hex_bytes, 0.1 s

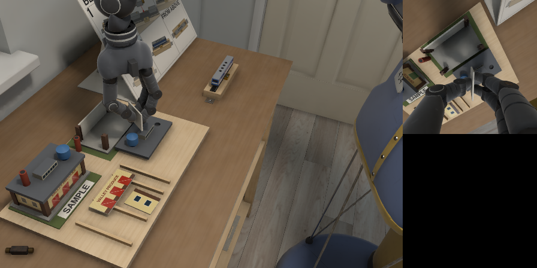R -116 565 687, 7 100 -2, 85 -5 53, 0, tips 0 -6 176, 15 13 178, -15 15 178. Camera 667, 4 67 74, 100 -6 0

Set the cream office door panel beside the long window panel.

9198417B87C57FA664FFF800800800800800800800800800
